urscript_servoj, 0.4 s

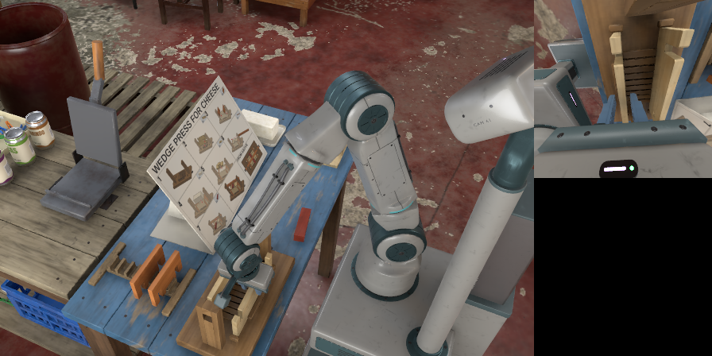R joints -25 15 22 129 -21 50 -30, 324 201 895, 0 -25 -97, 100 3 0, 26. Torso joints 459. Base. Camera 24 761 1888, 30 -64 -71, -91 -42 0
servoj([-0.4291, 0.2607, 0.3837, 2.2570, -0.3670, 0.8641, -0.5182])
rq_move(196)
set_torso([0.459])
set_base([0.000, 0.000, 0.0000])

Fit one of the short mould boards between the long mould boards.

servoj([-0.3871, 0.2515, 0.3645, 2.1127, -0.3731, 1.0332, -0.6173])
set_base([0.000, 0.000, 0.0001])
